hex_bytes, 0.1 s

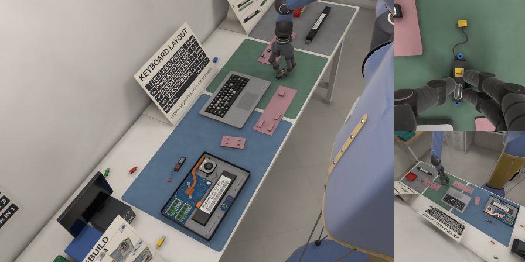R 244 1210 1339, -1 100 0, 78 1 -62, 9, tips 0 -17 176, 15 15 178, -15 15 178. Base. Camera 1239, -11 77 63, 99 14 0

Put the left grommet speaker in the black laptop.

8017FF804800800800F7880083E7FC8007C97FE8007D17FB800800800
